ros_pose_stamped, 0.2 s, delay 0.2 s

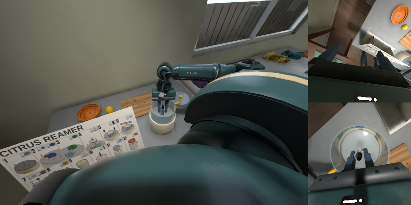R 309 -314 946, -20 17 -97, 63 78 1, 24. L 505 314 1252, 0 0 -100, 0 -100 0, 110. Base. Head -42 48. Camera 88 -53 1383, 50 -45 -74, -67 -74 0
right_pose: {position: {x: 0.3092, y: -0.3139, z: 0.9462}, orientation: {x: -0.331, y: -0.935, z: -0.048, w: 0.122}}
right_gripper: {position: 0.0243}
left_pose: {position: {x: 0.5051, y: 0.3135, z: 1.2521}, orientation: {x: 1.000, y: 0.001, z: 0.000, w: 0.000}}
left_gripper: {position: 0.1100}
base: {forward: 0.0000, left: 0.0000, turn_left: 0.000}
head: {pan: -0.734, tilt: 0.838}

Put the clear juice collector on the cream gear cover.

right_pose: {position: {x: 0.3064, y: -0.3135, z: 0.9448}, orientation: {x: -0.331, y: -0.935, z: -0.048, w: 0.121}}
right_gripper: {position: 0.0004}
base: {forward: -0.0002, left: 0.0000, turn_left: 0.000}
